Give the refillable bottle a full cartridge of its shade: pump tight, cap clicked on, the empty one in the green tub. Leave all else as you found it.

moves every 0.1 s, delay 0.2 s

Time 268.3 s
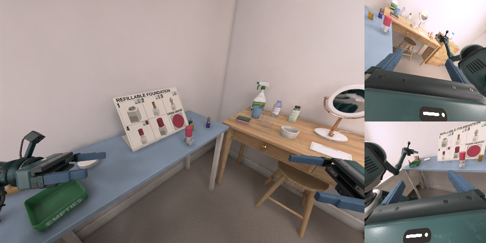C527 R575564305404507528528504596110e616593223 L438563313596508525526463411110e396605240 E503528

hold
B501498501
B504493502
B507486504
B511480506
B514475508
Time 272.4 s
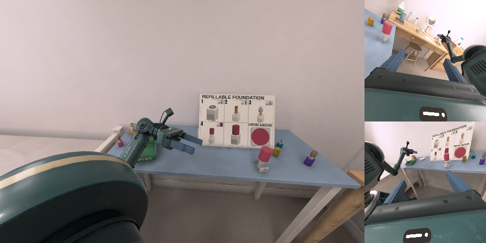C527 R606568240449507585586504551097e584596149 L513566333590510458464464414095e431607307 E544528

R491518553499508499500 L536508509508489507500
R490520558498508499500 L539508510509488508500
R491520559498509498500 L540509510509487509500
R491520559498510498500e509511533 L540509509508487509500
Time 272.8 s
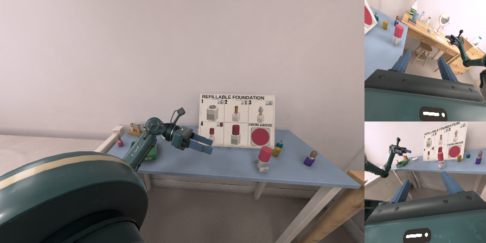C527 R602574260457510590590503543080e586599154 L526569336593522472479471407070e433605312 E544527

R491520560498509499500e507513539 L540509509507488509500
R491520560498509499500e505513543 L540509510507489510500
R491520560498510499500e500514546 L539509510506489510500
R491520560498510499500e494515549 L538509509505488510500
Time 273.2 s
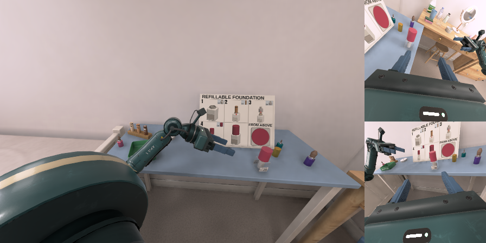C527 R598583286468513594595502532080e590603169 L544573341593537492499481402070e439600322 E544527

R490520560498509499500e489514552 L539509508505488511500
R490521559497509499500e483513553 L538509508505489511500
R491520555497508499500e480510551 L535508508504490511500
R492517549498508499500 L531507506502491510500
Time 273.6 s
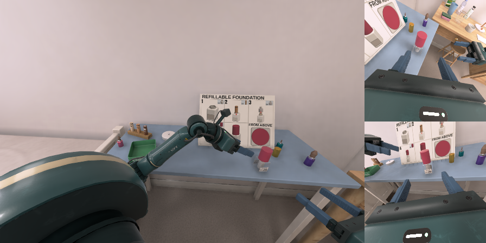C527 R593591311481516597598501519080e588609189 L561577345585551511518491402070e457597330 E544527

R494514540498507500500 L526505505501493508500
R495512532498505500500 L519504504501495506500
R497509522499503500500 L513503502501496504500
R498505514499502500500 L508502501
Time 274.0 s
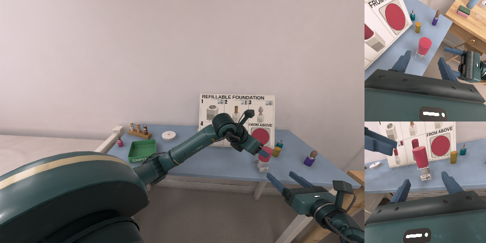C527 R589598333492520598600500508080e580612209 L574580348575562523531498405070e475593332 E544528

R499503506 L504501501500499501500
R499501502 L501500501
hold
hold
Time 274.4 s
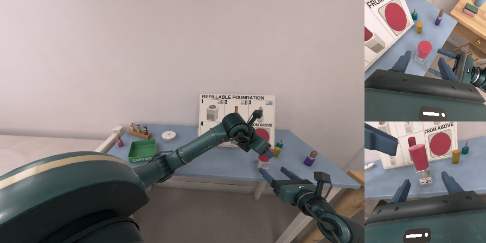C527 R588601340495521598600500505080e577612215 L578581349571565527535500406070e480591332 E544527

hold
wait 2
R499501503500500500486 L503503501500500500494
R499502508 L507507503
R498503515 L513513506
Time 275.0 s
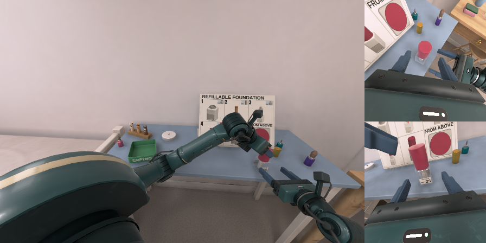C527 R588601340495521598600500505080e577612215 L578581349571565527535500406069e480591332 E544528

R497504520 L518517508
R497505524500501500500 L521520508
R497505526 L522520508
R498505523 L519517507
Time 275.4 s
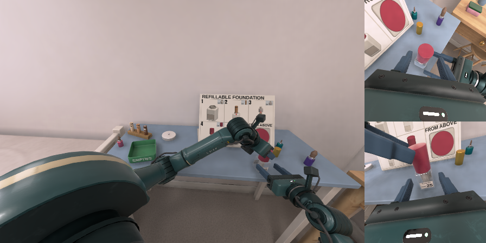C527 R587602347495521598600500505066e576610220 L584588352571565526535500406064e482592331 E544528

R500504517 L514513506
R500502510 L509507503
R499501505 L504504501
R500500502
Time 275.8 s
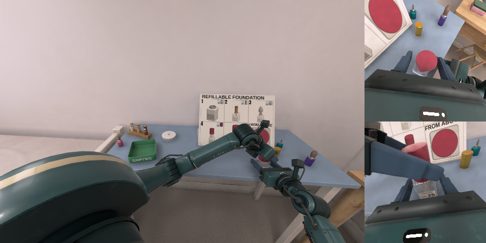C527 R586604356496521598600500505066e575607229 L592595354571565526535500406064e487592329 E544527

L500501500
hold
R500500500500500500460
R500500500500500500460
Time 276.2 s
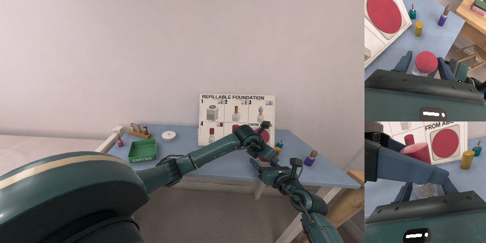C527 R586604357496521598600500504066e575606230 L592595354571565527535500406064e487593329 E544527

R500500500500500500460
R500500500500500500467
hold
hold
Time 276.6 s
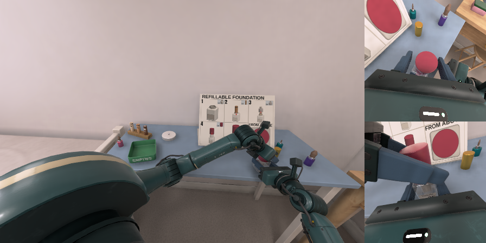C527 R586604357496521598600500504044e575606230 L592595354571565527535500406064e487593329 E544527

hold
hold
L501499500500500500490
L501499500500500500464
L500499500
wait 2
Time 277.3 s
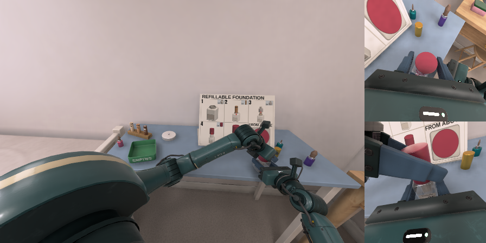C527 R586604357496521598600500504044e575606230 L593595355571565527535500406051e488592329 E544528

hold
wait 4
L500499500
L500498500
L500496500
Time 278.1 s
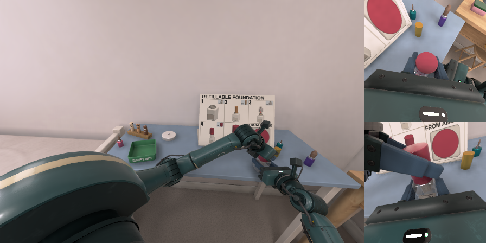C527 R586604357496521598600500504044e575606230 L592595355571565527535500406039e487592329 E544527

L500495500
L500491500
L500487500
L500486500
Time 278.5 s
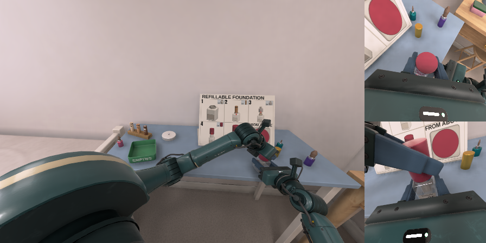C527 R586604357496521598600500504044e575606230 L592593355571565527535500406039e488592329 E544528

L500487500
L500490500
L500494500
hold
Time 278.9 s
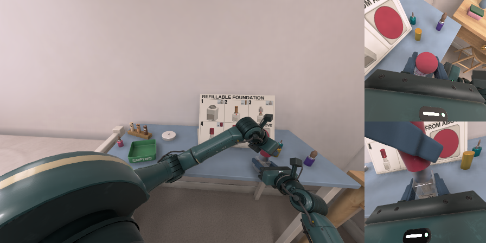C527 R586604357496521598600500504044e575606230 L592587354571565526535500406039e489589330 E544528

hold
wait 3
L500494500
L500487501
L498480503501501500500e506492503
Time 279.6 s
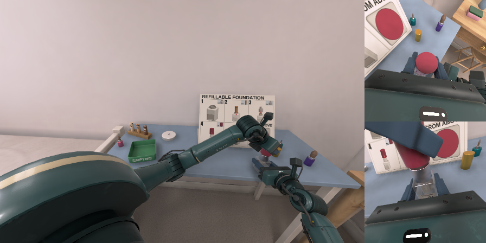C527 R586604357496521598600500504044e575606230 L592586354571565526535499406039e490589331 E544527

L495479508
L489489517500502500500
L484503527500504500500
L481516532500505500500
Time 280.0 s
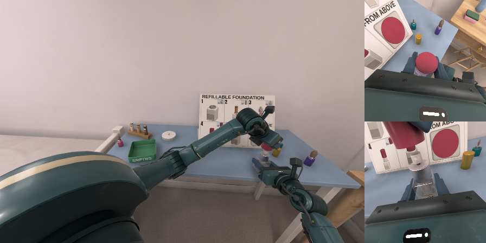C527 R586604357496521598600500504044e575606230 L591579356572565526534500406039e491585332 E544528

L481525531500505500500
L485533524500503500500
L491538515500502500500
L496542506
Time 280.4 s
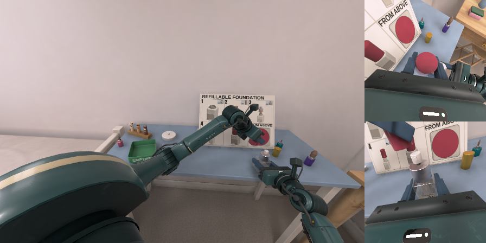C527 R586604357496521598600500504044e575606230 L584584368573565521528500404039e483586335 E544527

L498543502e493518488
L500536500
L501527499
L500516500
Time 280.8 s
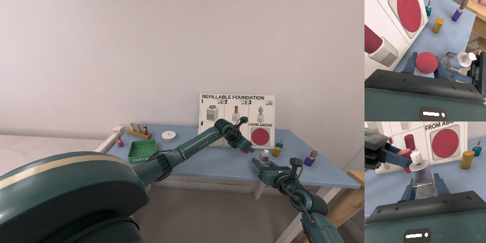C527 R586604357496521598600500504044e575606230 L581602372573565520526500403039e477592332 E544528

L499508500500500500523
L500502500
hold
hold
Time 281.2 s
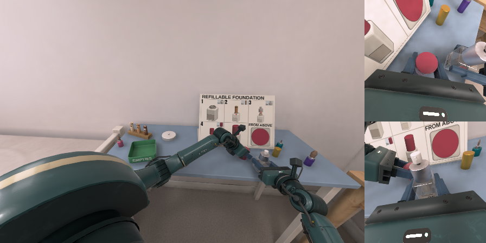C527 R586604357496521598600500504044e575606230 L581610372573565520526500403042e476596330 E544528

hold
hold
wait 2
L500494500499500502500
L499487500499500505500
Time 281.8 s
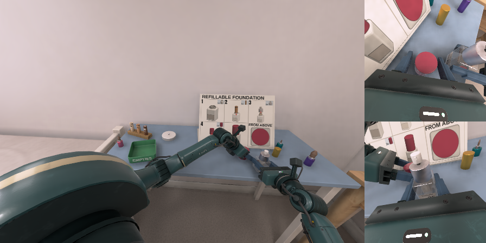C527 R586604357496521598600500504044e575606230 L581610372573565520526500403062e476596330 E544527

L498475500498500509500
L497467500498501513492
L499465497501505517500
L500470494505512519500
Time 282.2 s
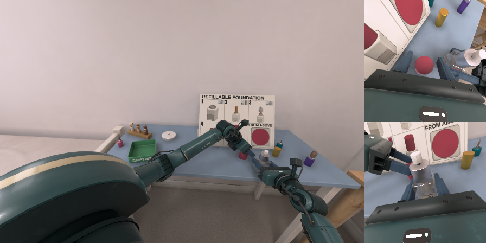C527 R586604357496521598600500504044e575606230 L581602372567572518526500403062e479591333 E544528

L503478490511523521500
L504487486516533522500
L506492484517540522500
L506494483515543522500e529471495
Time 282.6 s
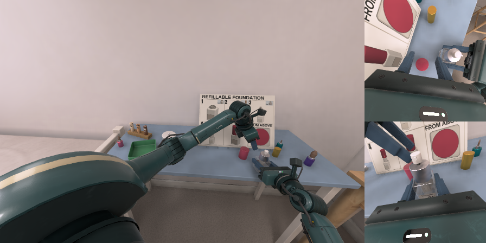C527 R586604357496521598600500504044e575606230 L581591369547587513498516401054e490576338 E544528

L506494482512545521500e531472491
L506494482509547520500
L507493483506548519500
L506494483504548518500
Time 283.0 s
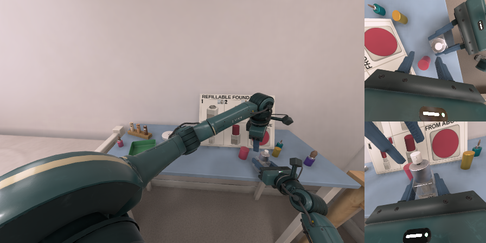C527 R586604357496521598600500504044e575606230 L584588361525597507433522429054e502563337 E544528

L505499485502549515500
L504506489500550512500
L502514494500550507500
L501520498500547503500
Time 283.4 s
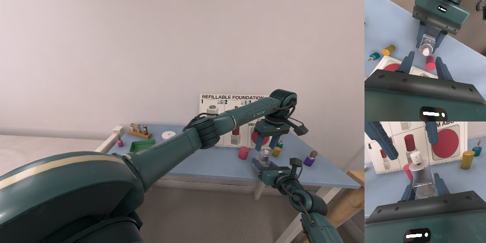C527 R586604357496521598600500504044e575606230 L587587354504600501400504494054e515550329 E544527

L500522500500539501500
L501517499500529501500
L500511500500517500500
L500506500500509500500
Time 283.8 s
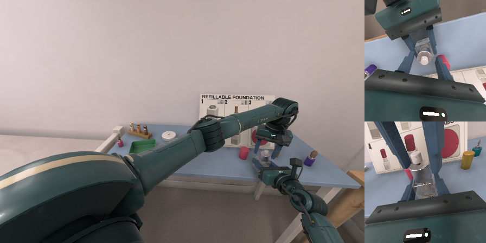C527 R586604357496521598600500504044e575606230 L587595352500600500416500554054e518550326 E544528

L500503500
hold
L500500500
hold
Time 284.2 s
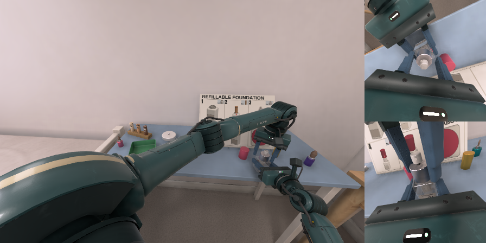C527 R586604357496521598600500504044e575606230 L587597352500600500423500564054e518552326 E544528

hold
hold
L500500499500500500492
L500500499500500500470
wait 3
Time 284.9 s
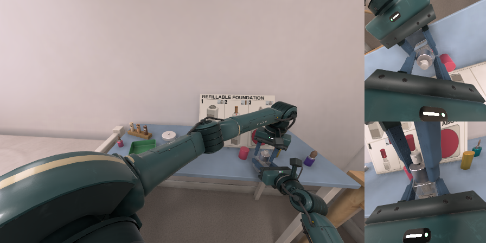C527 R586604357496521598600500504044e575606230 L587597352500600500423500564042e518552326 E544527

L499500501500497500500
L499500501500482500500e499504499
L499500501500465500500
L499500501500452499500
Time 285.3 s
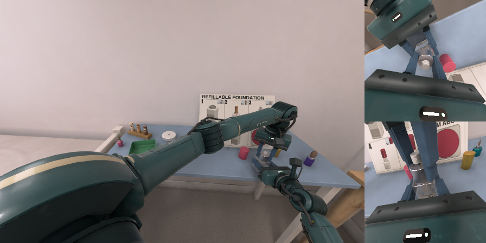C527 R586604357495521598600500505044e575606230 L587597352500600500422500563033e518552326 E544527

L500500501500446499500
L500500501500443499500
L500500501500443499500
L500500501501443498500
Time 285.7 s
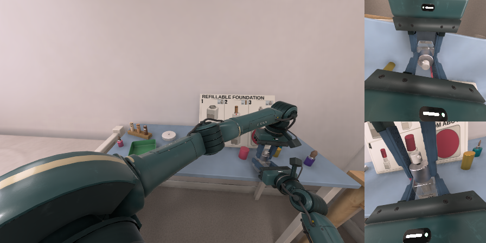C527 R586604357495521598600499505044e575606230 L587597352500600500400500504033e518553326 E544527

L501500501501443498500e501507499
L501500501501443498500
L502500501501443498500
L502500502502443498500
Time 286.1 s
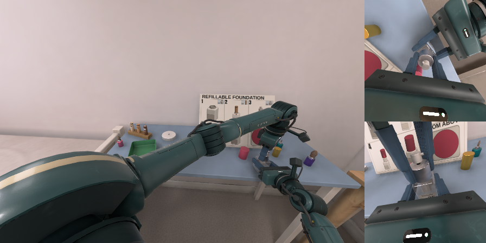C527 R586604357496521598600499504044e575606230 L587597352499600499431498427033e519554325 E544528

L502499502502443498500
L502499503502443498500
L501499503502443498500
L501499503502442499500
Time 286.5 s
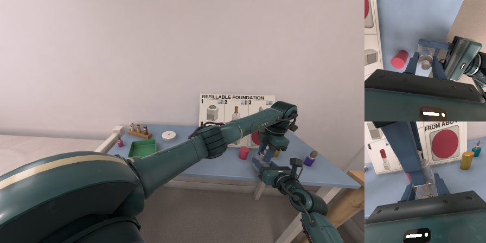C527 R586604357496521598600500504044e575606230 L587597351499600498509498400033e519555324 E544527

L501499503502443499500
L501499504502443499500e501505497
L500499504502443499500e501504499
L500499504502442499500
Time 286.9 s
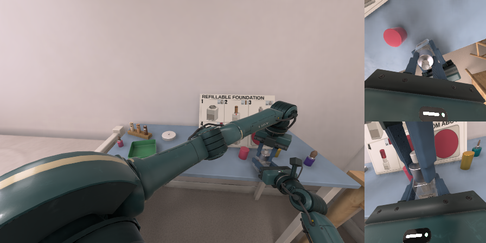C527 R586604357496521598600500504044e575606230 L587597351500600498581499441033e519556324 E544527

L500499504502442500500
L500499504502443500500
L499499503502443499500e498500504
L499499503501442499500
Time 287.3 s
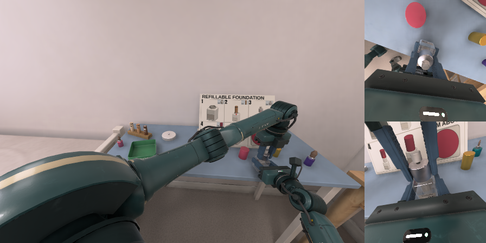C527 R586604357496521598600500504044e575606230 L587597351500600498597500522033e520557323 E544528

L499499503501443500500
L499499503501449500500
L499499503501460500514
L499499502501493500507
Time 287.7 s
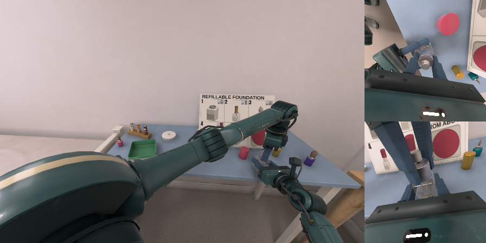C527 R586604357496521598600500505044e575606230 L587597352500600499547501588033e520557323 E544528

L500499501501527500500
L500500500501547500500
L500500500501555501500
L500500500500557501500
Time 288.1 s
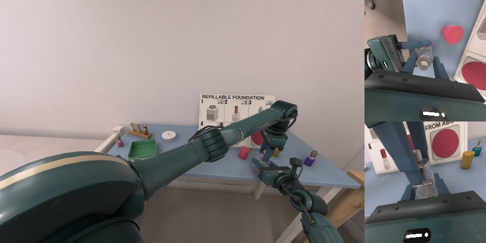C527 R586604357496521598600500504044e575606230 L587597352500600500535500594040e520557323 E544527

L500500500500558501500
L500500500500559501500
L501500500500559501500
L500500500500558501500
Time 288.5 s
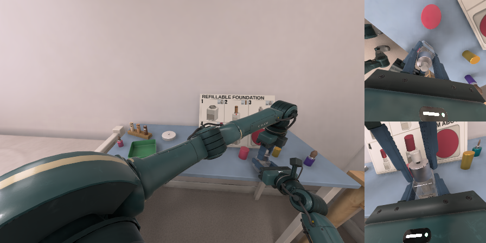C527 R586604357496521598600500504044e575606230 L587596352500600500593500537040e519555324 E544527

L500500500500558501500e499500500
L500500500500558501500
L500500499500558501500
L500500500500558500500
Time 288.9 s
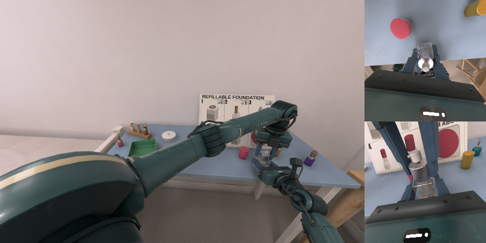C527 R586604357496521598600500504044e575606230 L587596352500600500588500452040e519554325 E544527

L500500500500558500500
L500500501501558501500
L500500501501558501500
L500500500500558501500
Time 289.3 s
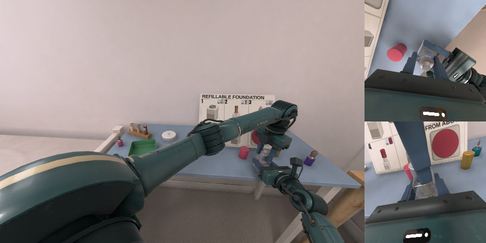C527 R586604357496521598600500504044e575606230 L587596352500600500521500402040e518553326 E544528

L499500500500557501500
L500500500500552501500
L500500500500541501483
L500500500500508500500e503502499
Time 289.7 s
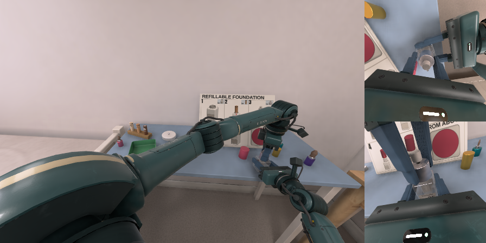C527 R586604357496521598600500504044e575606230 L587596352500600500439500421040e517552327 E544528

L500500501500474499500
L501500501500453499500
L501500501500444499500
L501500501500441499500
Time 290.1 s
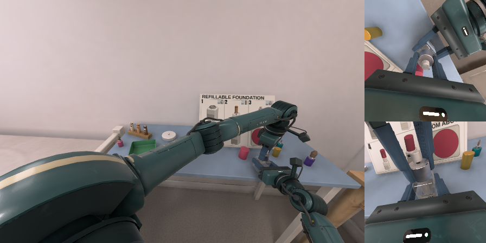C527 R586604357496521598600500504044e575606230 L587596352500600500427500432034e517552326 E544528

L501500501501440498500
L501500502501440498500
L501500502501440498500
L502500503501440498500e501505498
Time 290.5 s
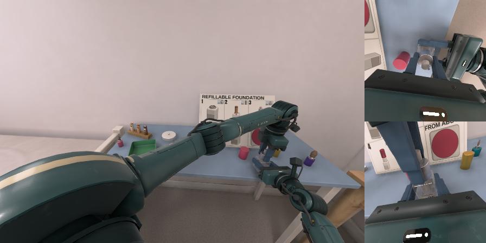C527 R586604357496521598600500504044e575606230 L587596352499600499502499400033e518553325 E544527

L502500503502440498500
L501500504502440498500
L501499504502440498500
L500499504502440498500
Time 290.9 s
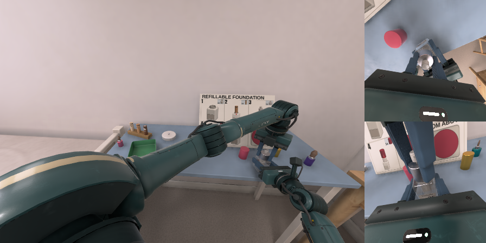C527 R586604357496521598600500504044e575606230 L587596351499600498578500437033e519553324 E544527

L500499504502440499500
L500499504502440499500
L500499504502440499500
L500499504502440499500e501505497
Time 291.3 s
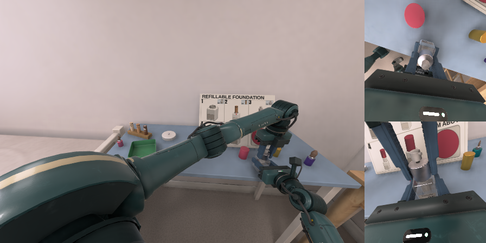C527 R586604357496521598600499505044e575606230 L587596351499600498598501518033e519554324 E544527

L500499504502441499500
L500499503502446499500
L499500503502455499500
L499500503502473499500
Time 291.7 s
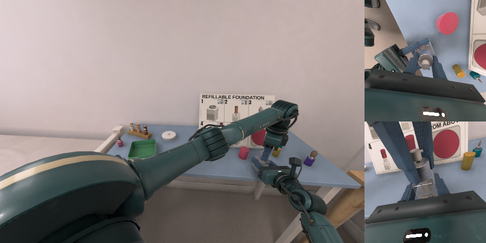C527 R586604357496521598600499505044e575606230 L587596351500600498550502587033e520556323 E544527

L499499503502489500500
hold
hold
L500500500500500500500
